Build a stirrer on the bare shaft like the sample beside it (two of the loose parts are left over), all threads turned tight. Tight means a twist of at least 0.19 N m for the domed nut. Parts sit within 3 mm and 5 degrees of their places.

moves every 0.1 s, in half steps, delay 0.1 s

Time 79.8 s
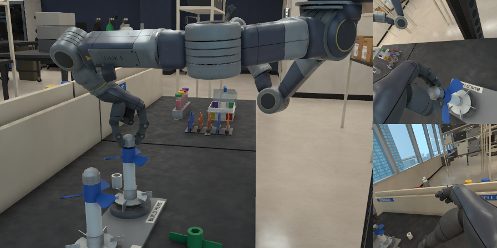C515 R502519561466552422407473523096t515488623i521606624m504606625r487607622l472604602e579563566 L468564449500600500421501439022t515473624i523437625m507434625r490457556l478458551e512511402

L502496504498496500500t500498500i500501500m500501500
L500496506498490500500t500501500i500499500m500499500
L500496506500484502500t500502500i500498500m500497500
L500496504502468502500t500503500i500496500m500496500
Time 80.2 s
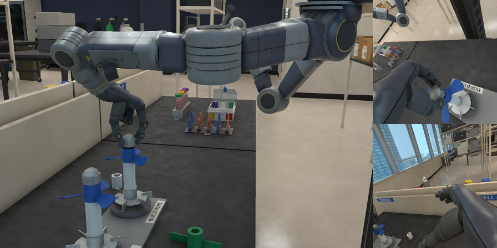C515 R502519561466552422406473523096t515488623i521606624m504606625r487607622l472604602e579563566 L468564450500600500426500433026t515475624i523435626m507433625r490457556l478458551e513512401

L502498500500434500500t500505500i500493500m500494500r500500501l500500501e541510451
L502498500500404500500t500506500i500491500m500495500r500502504l500502504
L504498498500394500500t500503500r500501504l500501503
L504498500500392502500i500497500r500502507l500501504
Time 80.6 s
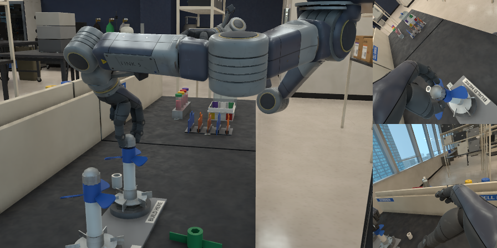C515 R502519561466552422406473523096t515488623i521606624m504606625r487607622l472604602e579563566 L468564450501600499480499402039t515481624i523426626m507427625r490459559l478459554e526515388

L502498502500394502500e577504445
L502498502502400502500m499500500r500500504l501502504
L504496502502410502500r500500502e550468467
L504498502502420500500r500500502l501501503
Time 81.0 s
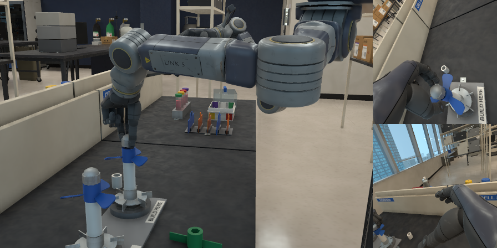C515 R502519561466552422406473523096t515488623i521606624m504606625r487607622l472604602e579563566 L468564450500600499553500415039t515480624i523426626m506426625r490459564l479461558e540513378

L502498502502426500500
L502498502500426500500e502476498
L504498502500426500500
Re500498500 L502500502500426500500e473486514
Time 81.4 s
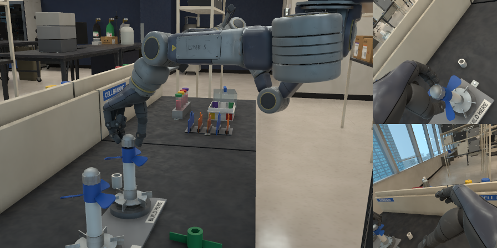C515 R502519561466552422406473523096t515488623i521606624m504606625r487607622l472604602e580563566 L468564450500600500593500463039t515480624i523426626m506426625r490459566l479461559e541507377

L500498500500420500500
L500496500500414500500
L500498500500406502500e425502551
L502498500500398500500
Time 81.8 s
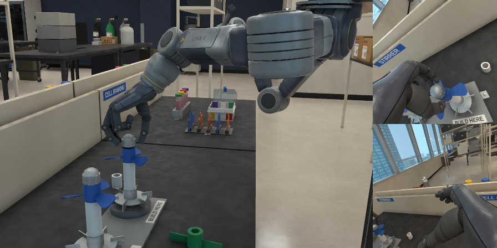C515 R502519561466552422407473523096t515488623i521606624m504606625r487607622l472604602e579563566 L468564450500600500598500520039t515480624i523426626m506426625r490459566l479461559e530506384

L502498500500392500500e412514577
L502500502498390498500e415502587
Re500500500 L504500502498390498500e423462593
L504498502498390498500e439432588
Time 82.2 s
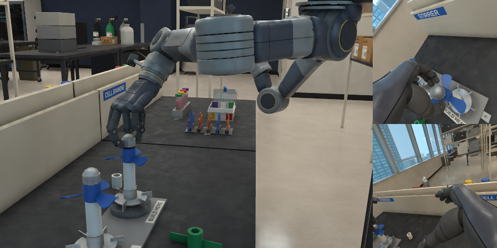C515 R502519561466552422407473523096t515488623i521606624m504606625r487607622l472604602e579563566 L468564450500600501552500585039t515480624i523426626m506426625r490459566l479461559e512504402

L504496500498392498500e455430583
L504496500500392500500e467436580
L502498500500390500500e476446574
L502496500500392500500e484458565
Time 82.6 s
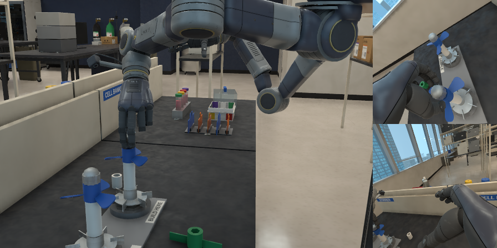C515 R502519561466552422407473523096t515488623i521606624m504606625r487607622l472604602e579563566 L468564450500600500471500596039t515480624i523426626m506426625r490459566l479461559e505490418

L502496502500426500500e491476543
L502498502502470500500
hold
hold
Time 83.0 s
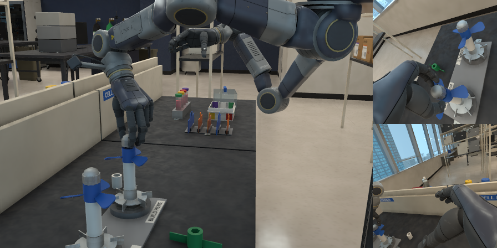C515 R502519561466552422407473523096t515488623i521606624m504606625r487607622l472604602e579563566 L468564450500600500441500581039t515480624i523426626m506426625r490459566l479461559e504487423

L504498500500504500500t500499500i500502500m500502500e500494506
L502500500500506500500t500495500i500506500m500505500e501488510
L502500500500508500500
L502498500500510500500t500496500i500506500m500505500
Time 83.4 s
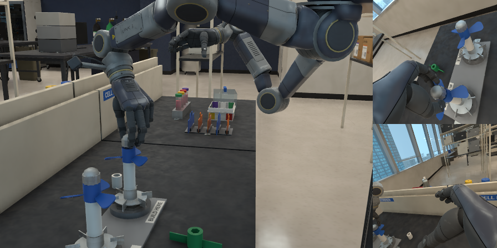C515 R502519561466552422406473523096t515488623i521606624m504606625r487607622l472604602e579563566 L468564450500600500444500583031t515477624i523431626m506430625r490459566l479461559e504485424

L504498500500510500500t500496500i500505500m500505500
L504498500500512500500
L502498500500520500500t500498499i500502499m500500499
L502500500500530500500t500494499i500503499m500501499r500500498l500500499e502504492
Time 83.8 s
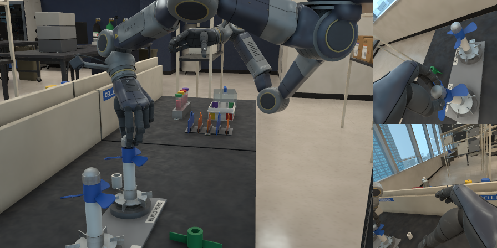C515 R502519561466552422406473523096t515488623i521606624m504606625r487607622l472604602e579563566 L468564450500600500454500589026t516476624i524434626m506434625r490459566l479461559e504484424

L504500500500558500500t500491498i499504499m500502499r500500497l500500497e506514472
L504500500500586500500m500503499l501500497e513524449
L502498500500598500500i499506499r500500497e518530439
L502498500500598500500t500492498i500507498m500503499r500500497l501499498e524530434
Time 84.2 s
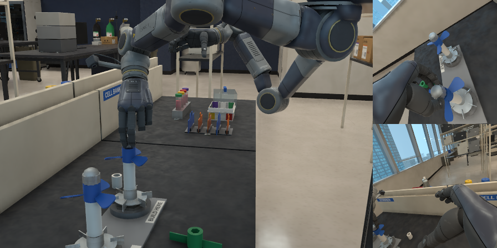C515 R502519561466552422406473523096t515488623i521606624m504606625r487607622l472604602e579563566 L468564450501600500510500599024t516474624i523434626m506435624r490459562l479461556e507488414

L502498500500598502500t500491498l500500498e534516432
L502498500500600502500t500492498r499500497l500500498
L502498502500600500500t500494499i499505499m500502500l500500498
L502498502500600500500r500499497l500499498
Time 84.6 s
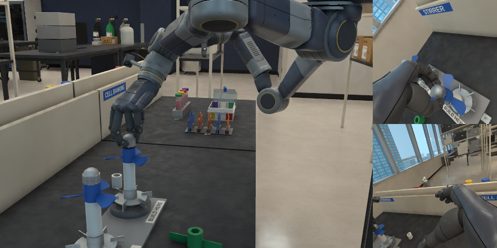C515 R502519561466552422406473523096t515488623i521606624m504606625r487607622l472604602e579563566 L468564450500600500576500565024t515474624i524434625m506435624r490460559l479460554e517489398

L502498502502600500500r500499498l500499498e572490432
L504500502502598500500
L504500502500590500500t500492498i499506498r500499499l500499499e565492452
L506500502500582500500t500491498i499507498m500503499r500499499l500499499
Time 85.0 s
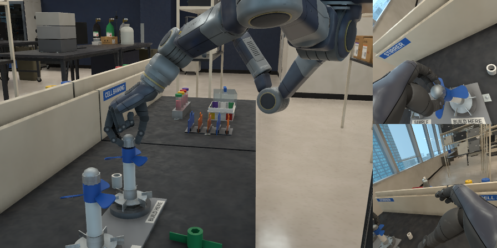C515 R502519561466552422406473523096t515488623i521606624m504606625r487607622l472604602e579563566 L468564450501600499600499497024t515473624i524434626m506435625r490459557l478459552e533487384

L506500502502574500500t501490498i499508498m500504499e539488480
L504500502502564500500t501491498m500504498r499499499
L502500502502558500500
L504500500500558498500e507534488
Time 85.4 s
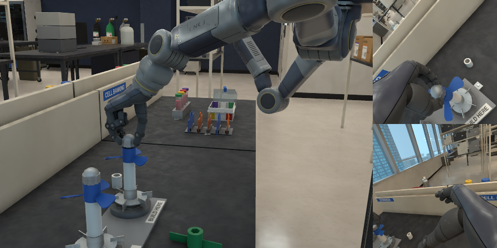C515 R502519561466552422406473523096t515488623i521606624m504606625r487607622l472604602e579563566 L468564450500600500586500448023t515473624i524434626m506435624r490458556l478458551e539487380

L504500502500562498500
L504498502500564500500t501492498
L504498502500568500500t501491498e484572501
L504500500500582500500t501495499i499506499m500502500
